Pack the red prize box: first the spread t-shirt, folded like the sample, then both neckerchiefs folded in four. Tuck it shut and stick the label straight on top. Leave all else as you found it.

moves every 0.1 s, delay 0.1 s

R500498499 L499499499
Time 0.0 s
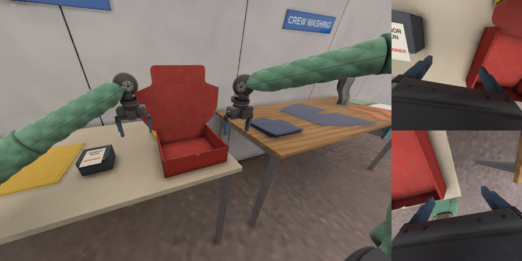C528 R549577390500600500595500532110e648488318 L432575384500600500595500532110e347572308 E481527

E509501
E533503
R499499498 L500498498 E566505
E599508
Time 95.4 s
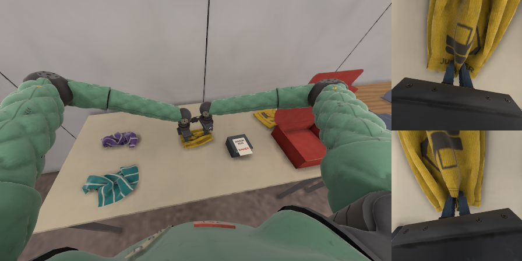C549 R516677395500600500463500593010e627573356 L483677381500600501536501407012e378560344 E491549

R500485498 L500485498
R500485499 L500485498
R499486499e496494503 L499486499
R499490499 L499490499
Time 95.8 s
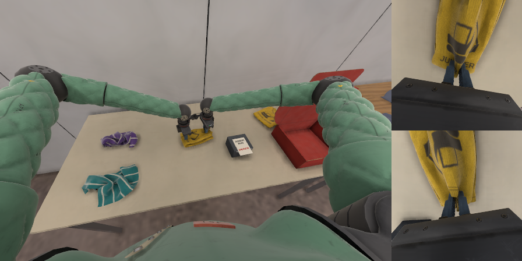C549 R516670394499600500463500593010e629570356 L483671381500600501537501407012e377555344 E491549

R499492499 L499492499
hold
hold
hold
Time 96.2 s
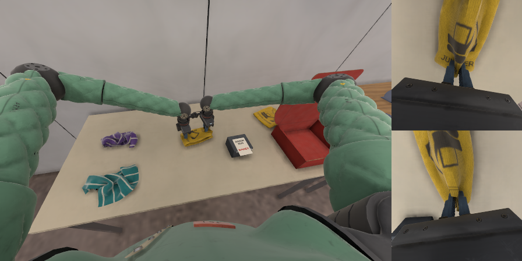C549 R516667394499600500463500593010e629568356 L483667381500600500537500407012e377554344 E491549

hold
R500494498 L499494498500501500500
R500488496500501499500 L499489497
R500482494500502499500 L499483497500501500500
R500477492500502500500 L499479495500502500500
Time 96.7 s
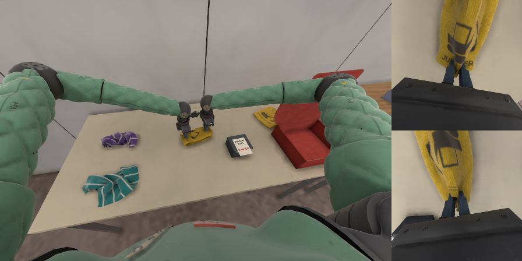C549 R516665394500600500464500593010e630567356 L483665381500600501536500407012e376553343 E491549

R501473490500503500500 L499475493500503500500e499489499
R502471487500504500500e504489499 L500473491499503500500e499486500
R502472484500504500500 L501473489499504500500
R502473482500503500500 L501474486500504500500
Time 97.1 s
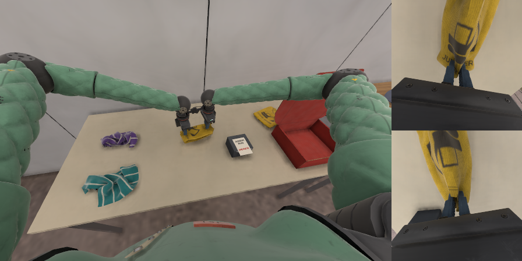C549 R517655390500600500468500595010e633562354 L483656379500600501533501406012e375545342 E491549

R503475478500504499500 L501475482500504500500
R503477476500504499500 L501476480500504500500
R503479474500504500500 L501478479500504500500
R504481473499504500500e507493495 L502480478499504501500e500489499
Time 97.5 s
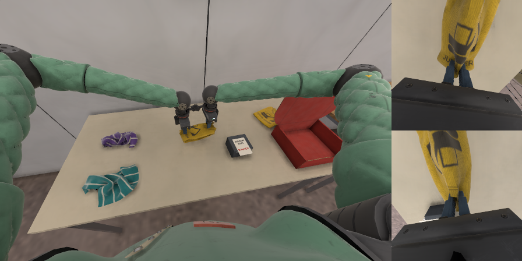C549 R519644381500600501474499596010e637558351 L484645372500600501527501404012e372540340 E491549

R504483472499504500500 L503482476499505501500e502490500
R504484472500504500500 L504483476500505500500e500492499
R504485473500504500500 L503485477500504500500
R503487477499503499500 L502487480500503500500
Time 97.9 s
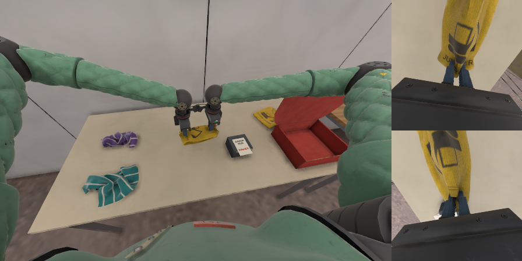C549 R521637370499600501480499598010e642554348 L486637362500600501520501402012e371534339 E491549

R502490483499502499500 L501490485500503500500
R501493488500502500500 L500493490
R500496493 L500496494499501500500
hold
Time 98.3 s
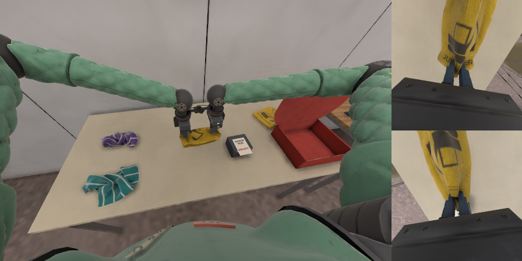C549 R522632362500600500483500599009e644553347 L487633356500600501517501401012e371532339 E491549

hold
hold
hold
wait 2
B500499500
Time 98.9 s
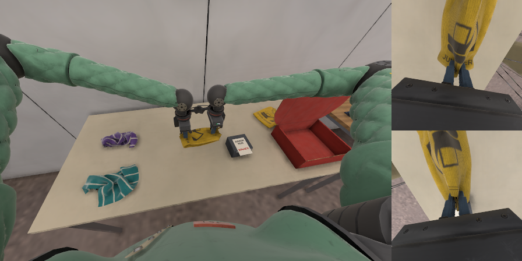C549 R522632362500600500483500599009e645553346 L487633355500600500516500401012e371532339 E491549

B500495500
B499491500
B499487500
B499483500
